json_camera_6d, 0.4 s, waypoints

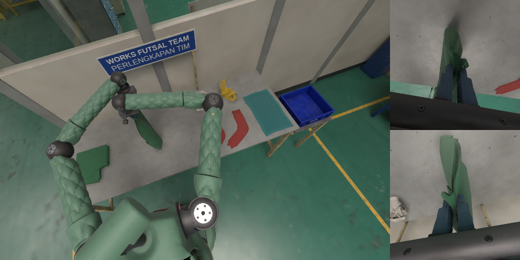R -393 -84 1112, 5 31 95, -96 28 -4, 9. L -427 -195 1174, 10 50 86, 96 -28 5, 9. Base. Camera 2160, -9 -46 -88
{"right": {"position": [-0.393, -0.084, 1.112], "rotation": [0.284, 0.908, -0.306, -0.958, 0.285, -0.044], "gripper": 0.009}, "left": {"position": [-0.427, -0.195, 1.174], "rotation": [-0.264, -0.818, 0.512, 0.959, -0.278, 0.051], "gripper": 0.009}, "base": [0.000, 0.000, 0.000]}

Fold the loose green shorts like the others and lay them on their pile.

{"right": {"position": [-0.442, -0.056, 1.122], "rotation": [0.285, 0.909, -0.304, -0.957, 0.285, -0.048], "gripper": 0.005}, "left": {"position": [-0.477, -0.168, 1.186], "rotation": [-0.265, -0.819, 0.509, 0.959, -0.278, 0.051], "gripper": 0.004}, "base": [0.000, 0.000, 0.000]}
